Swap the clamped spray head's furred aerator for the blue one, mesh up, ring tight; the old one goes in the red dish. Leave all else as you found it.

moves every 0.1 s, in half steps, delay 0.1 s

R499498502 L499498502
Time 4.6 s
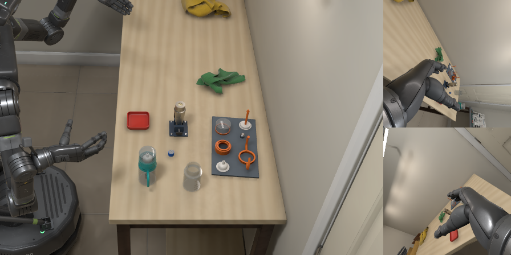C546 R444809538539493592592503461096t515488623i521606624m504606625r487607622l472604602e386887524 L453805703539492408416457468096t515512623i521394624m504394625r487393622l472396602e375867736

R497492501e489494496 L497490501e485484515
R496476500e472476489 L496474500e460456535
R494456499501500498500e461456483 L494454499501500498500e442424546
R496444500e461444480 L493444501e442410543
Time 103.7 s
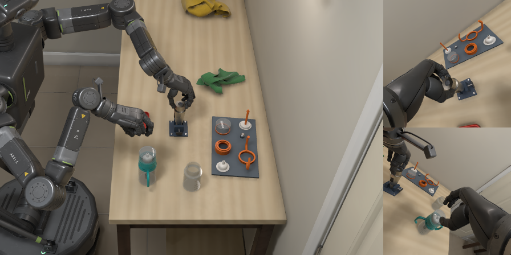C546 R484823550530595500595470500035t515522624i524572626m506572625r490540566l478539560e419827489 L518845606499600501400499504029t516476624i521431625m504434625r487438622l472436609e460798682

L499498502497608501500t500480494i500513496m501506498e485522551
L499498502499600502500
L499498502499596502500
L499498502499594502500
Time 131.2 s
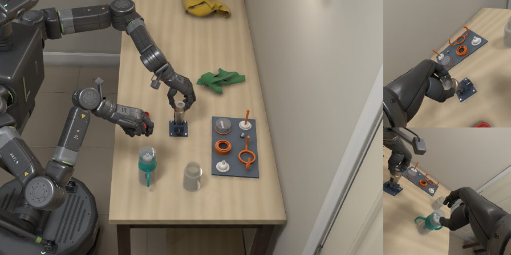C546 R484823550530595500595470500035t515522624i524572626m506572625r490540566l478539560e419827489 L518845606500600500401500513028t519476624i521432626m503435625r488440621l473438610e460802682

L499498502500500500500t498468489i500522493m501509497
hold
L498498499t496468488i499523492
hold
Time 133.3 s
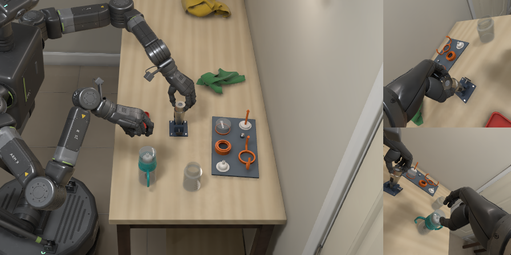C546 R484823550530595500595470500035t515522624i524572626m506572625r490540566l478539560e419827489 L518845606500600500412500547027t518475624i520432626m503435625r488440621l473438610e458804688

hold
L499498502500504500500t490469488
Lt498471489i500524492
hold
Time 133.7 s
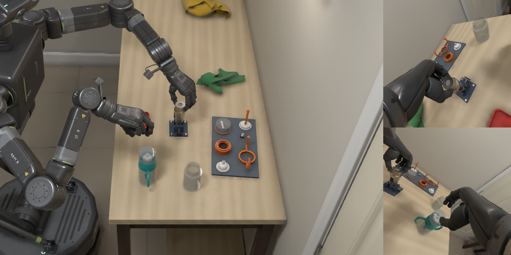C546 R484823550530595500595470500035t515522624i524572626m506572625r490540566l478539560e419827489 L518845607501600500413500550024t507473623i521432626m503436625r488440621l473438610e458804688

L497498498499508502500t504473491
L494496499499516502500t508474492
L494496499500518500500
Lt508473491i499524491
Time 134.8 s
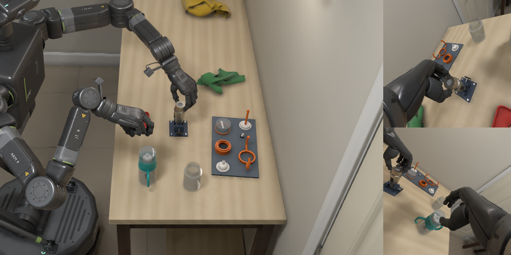C546 R484823550530595500595470500035t515522624i524572626m506572625r490540566l478539560e419827489 L519845607501600500418501557023t510473623i521432626m504438625r488440621l473438610e458805689

L497498501500500500500
Lt510472490m500504498
hold
hold
Lt511472490
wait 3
Lt512471490
Lt507484496i500515496m500502499
Lt500498500i500501500m500501500
Lt500501500i500499500m500499500r500499500l500499500
Lt500501500i499499500m500498500r500498500l500498500
Lt501502500i499499500m500497500r500497500l500497500
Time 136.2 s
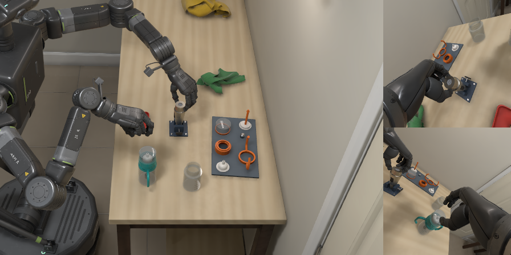C546 R484823550530595500595470500035t515522624i524572626m506572625r490540566l478539560e419827489 L518845607501600500418500557027t510475623i521430626m504437625r488440621l473437610e458805689

Lt501502500i500498500m500497500r500497500l500497500
Lt502507500i500493499m500490500r500488500l500490500
Lt503507500m500490500r500487500l500488500
Lt503504500i500497499l500490499
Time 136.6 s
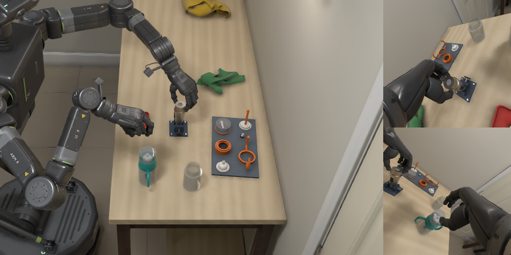C546 R484823550530595500595470500035t515522624i524572626m506572625r490540566l478539560e419827489 L518845607501600500418500557040t512481624i521424626m504427625r488428621l472427610e458805689

Lt502501501i500501500
L497498501500498500500m500499501
L495498497500494500500
L494498494499480502500t501500500
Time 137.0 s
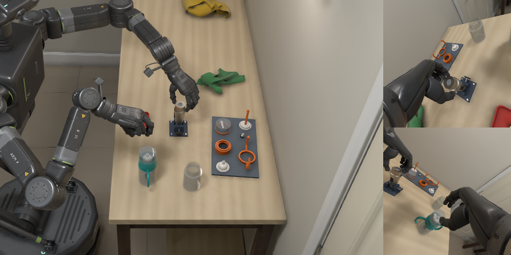C546 R484823550530595500595470500035t515522624i524572626m506572625r490540566l478539560e419827489 L518845607501600500417500555043t514482624i521425626m504424625r488425621l472422609e458805689

L495496497499454502500
L497496498500434500500
L498496499501424498500
L500498500500434500500t500495500i500506500m500506500r500504500l500506500
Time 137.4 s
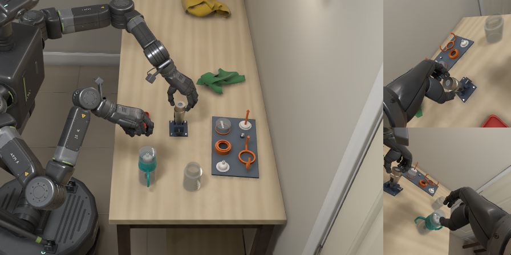C546 R484823550530595500595470500035t515522624i524572626m506572625r490540566l478539560e419827489 L518845607500600500402500520043t515482624i521425626m504424626r488425621l472422609e460803684

L499498502500456500500e508488470
L497498501500478500500t500495500i500506500m500506500r500504500l500506500
Lt500501500i500506500m500506500r500504500l500505500
Li500501500m500506500r500504500l500505500
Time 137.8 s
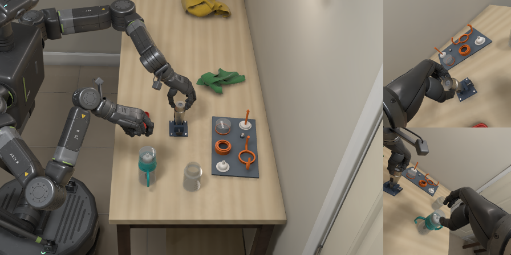C546 R484823550530595500595470500035t515522624i524572626m506572625r490540566l478539560e419827489 L518845606500600500400500499032t515478624i521431626m504432626r488430621l472430609e461802679

L499498502500500500500m500506500r500504500l500505500
Lt501494499i500505499m500502499r500506500l500506500
Lt502482496i500512497m500504497r500507500
Lt502475493i500515496m500506497
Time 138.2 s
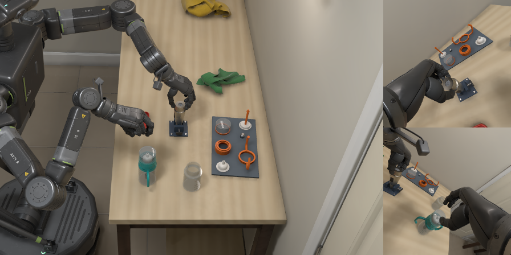C546 R484823550530595500595470500035t515522624i524572626m506572625r490540566l478539560e419827489 L518845606500600500400500499029t515478624i521432626m504435625r488437621l472437609e461802679

hold
Lt502477494i499515496m501507498r500502500l500501500
hold
L498496499i499516495
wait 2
L497496501500512500500t503476493m500508497
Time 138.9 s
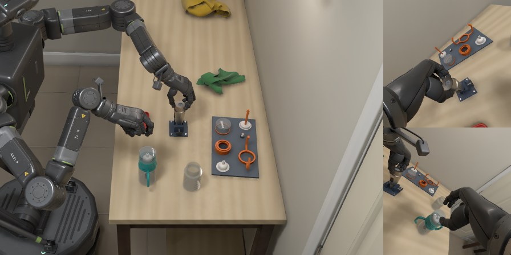C546 R484823550530595500595470500035t515522624i524572626m506572625r490540566l478539560e419827489 L518845607500600500400500499028t514476624i522433626m504435625r488441621l472438609e461802679

L497496501500524500500t504472491i498518494
L497496501500536500500t504469489i498520493m500509496
L498496499500542500500t503468488i499521493
L498496499500546500500t501468489
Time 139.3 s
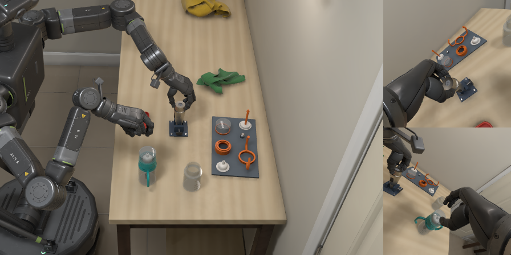C546 R484823550530595500595470500035t515522624i524572626m506572625r490540566l478539560e419827489 L518845607500600500401500516027t518476624i520432626m503436625r488441621l472438609e460803683

L497496498498546499500t498469489m501508497
L498498499500492500500
hold
Lt494469489i500523492m501505498
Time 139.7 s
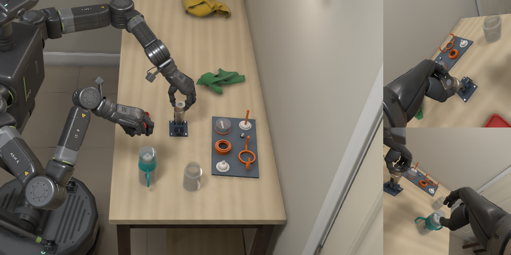C546 R484823550530595500595470500035t515522624i524572626m506572625r490540566l478539560e419827489 L518845607500600500404500526026t520475624i521432626m504437625r488441621l472438609e459803684

hold
hold
L497498496498514499500
L497498494498524499500
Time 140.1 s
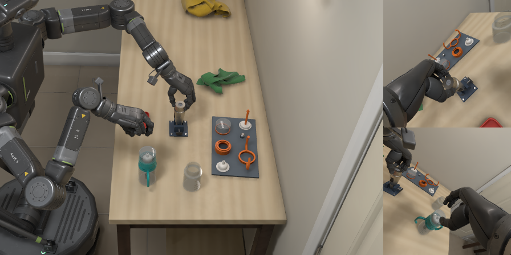C546 R484823550530595500595470500035t515522624i524572626m506572625r490540566l478539560e419827489 L518845607500600501403500523026t518475624i522432626m504437625r488441621l472438609e459803684

L497498494498520499500t496469488
L497498494
Lt495469489m501509497
hold
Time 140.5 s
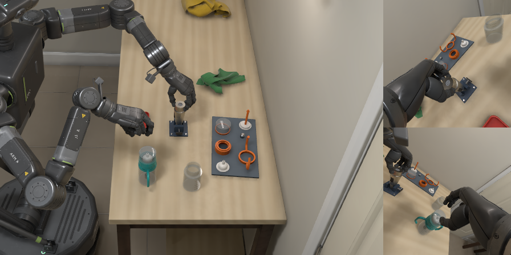C546 R484823550530595500595470500035t515522624i524572626m506572625r490540566l478539560e419827489 L518845606500600500406500533026t517475624i522433626m503435625r488441621l472438609e459804686

hold
L497498498500514500500
L498498499500522500500
L498498499500520500500
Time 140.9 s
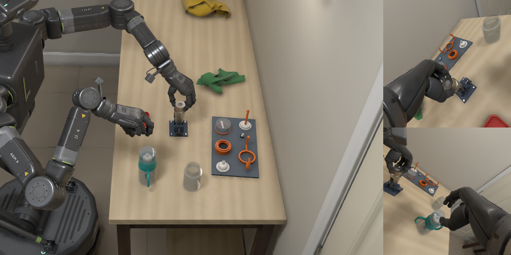C546 R484823550530595500595470500035t515522624i524572626m506572625r490540566l478539560e419827489 L518845606500600500408500540027t517475624i522433626m503435626r488441621l472438609e459805686

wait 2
Lt494469488i498521493
hold
L498498499500506500500
L498498499500512500500
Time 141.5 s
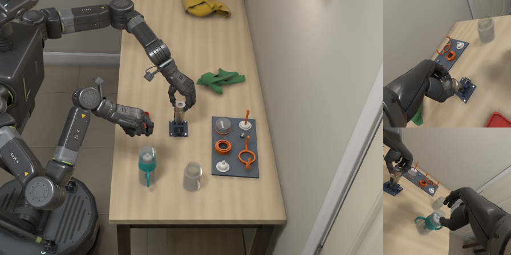C546 R484823550530595500595470500035t515522624i524572626m506572625r490540566l478539560e419827489 L518845606500600500410500543027t518475624i521433626m503435626r488441621l472438609e459805687

L497498501500514500500t493469488
hold
hold
L498498499t491469488
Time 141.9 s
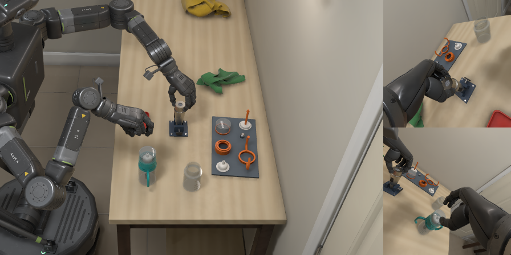C546 R484823550530595500595470500035t515522624i524572626m506572625r490540566l478539560e419827489 L518845606500600500412500548027t518475624i520433626m503435626r488441621l472438609e458805687

hold
Lt495477493i500516495m501507497
L498498499500500500500t497492498i500506499m501503499
L498498499500496500500t500501500i500499500m500499500r500499500l500499500e501492498
L497498501500492500500r500498500l500498500
L497498501500490500500t499501500i500498500m500498500r500497500l500497500
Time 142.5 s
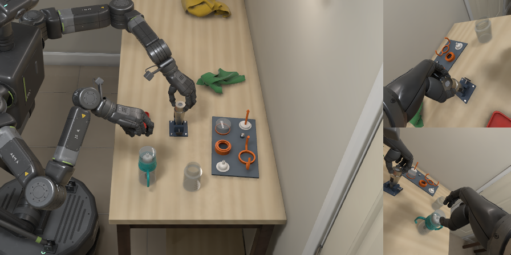C546 R484823550530595500595470500035t515522624i524572626m506572625r490540566l478539560e419827489 L518845606500600500411500545031t519478624i520431626m503433626r488440621l472437609e459804687

L497498501500490500500t499501500i500498500m500498500r500497500l500497500
L497496501500490500500t499504500i500495500m500493500r500493500l500493500
L499484502t498508499i500490499m501488499r500487500l500486500
L499468502t498507500i500493500m501491500r500487500l500486500
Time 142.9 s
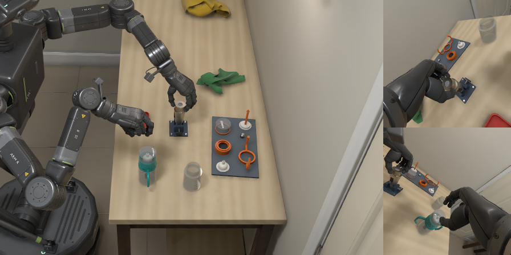C546 R484823550530595500595470500035t515522624i524572626m506572625r490540566l478539560e419827489 L518845606500600500408500539042t517482624i520425626m503426626r488431621l472429609e459804686

L498452503t498503500r500490500
L494444510t499501500m500499500r500494500l501496500
L489438533498498495500t499503500i501497499m500497499r500494500l501496500
L481442558498496487500l500496500
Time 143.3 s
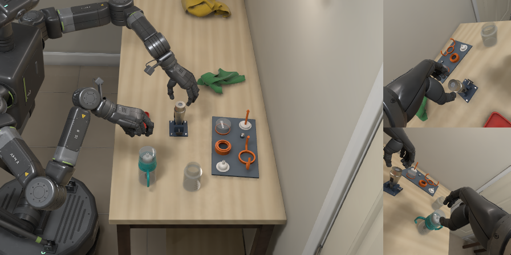C546 R484823550530595500595470500035t515522624i524572626m506572625r490540566l478539560e419827489 L517835608501600500408501539051t516486624i521421626m504421625r488420621l473418609e458799688

L477448583496494482500i500497500e461484582
L472456599497494480500m500499500l500499500e449490595
L470460607497494477500e440498599
L468464603497494477500e433502596
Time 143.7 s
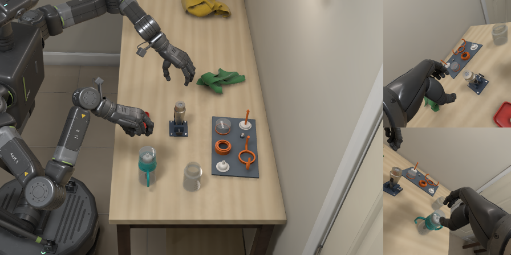C546 R484823550530595500595470500035t515522624i524572626m506572625r490540566l478539560e419827489 L513826626515599498407515535056t515489624i521418626m504418625r488417621l472416609e449798706

L471466594497494480500
L475468582498496483500
L481478563498496487500
L487482543498498492500
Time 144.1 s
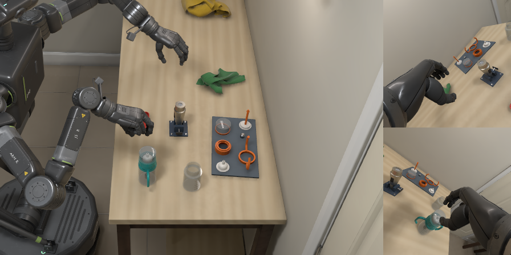C546 R484823550530595500595470500035t515522624i524572626m506572625r490540566l478539560e419827489 L508820643528596497409527531056t515489624i521418626m504418625r488417621l473416609e436799720

L493490521
L496496507501500498500
hold
hold
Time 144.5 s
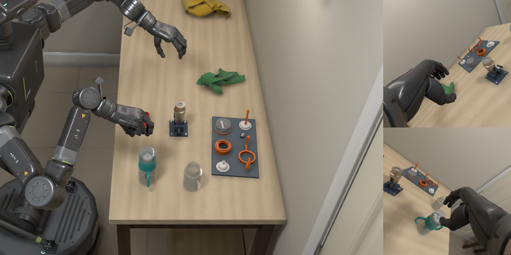C546 R484823550530595500595470500035t515522624i524572626m506572625r490540566l478539560e419827489 L508819645530595497409529531056t515489624i521418626m504418625r488417621l473416609e434799722

hold
hold
hold
hold
